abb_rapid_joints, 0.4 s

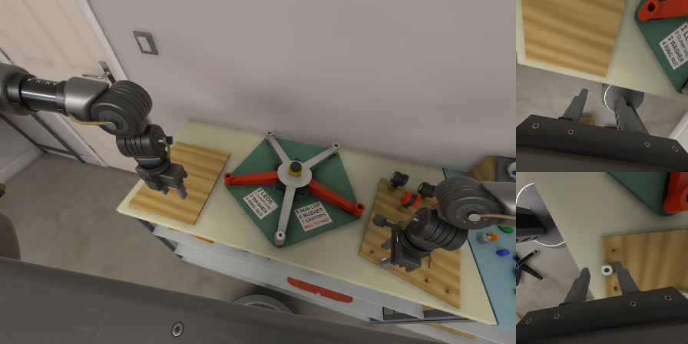R joints 88 53 -123 128 -61 -21 84, 355 -336 89, 1 2 -100, 97 -25 0, 45. L joints 104 48 -115 131 -73 -3 -16, 400 310 204, 0 0 -100, -12 -99 0, 51. Torso joints 841. Base. Head 9 52. Camera 124 11 710, 61 10 -79, 16 -99 0
T_ROB_R: MoveAbsJ [88.3,53.2,-123.1,127.7,-60.8,-21.0,83.7], vmax, fine, tool0;
T_ROB_R: g_MoveTo 45.0;
T_ROB_L: MoveAbsJ [104.1,48.1,-115.5,131.0,-72.9,-2.6,-16.3], vmax, fine, tool0;
T_ROB_L: g_MoveTo 50.8;
Set_torso [841.0];
Set_base [0.0,0.0,0.0];
Set_head [9.2,51.9];

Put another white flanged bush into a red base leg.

T_ROB_R: MoveAbsJ [84.9,56.6,-123.0,123.6,-59.3,-22.3,79.8], vmax, fine, tool0;
T_ROB_L: MoveAbsJ [104.0,48.1,-115.5,131.1,-72.8,-2.7,-16.2], vmax, fine, tool0;
